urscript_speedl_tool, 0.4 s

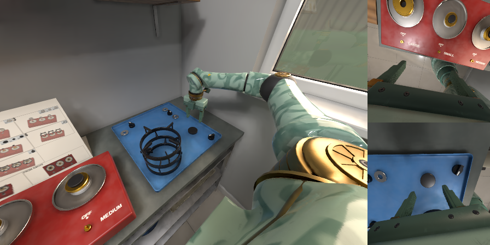R 57 405 526, 0 100 0, 82 0 -57, 66. L -457 235 -96, 0 100 0, 76 0 65, 110. Base. Head -41 40. Camera 518, 0 64 77, 100 0 0

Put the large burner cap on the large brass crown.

speedl(in_tool([0.001, -0.002, 0.093, 0.00, 0.00, 0.00]), a=5) # right
rq_move(101) # right
speedl(in_tool([0.000, 0.000, 0.000, 0.00, 0.00, 0.00]), a=5) # left
rq_move(0) # left
set_base([0.000, 0.000, 0.000])
set_head([0.00, 0.00])
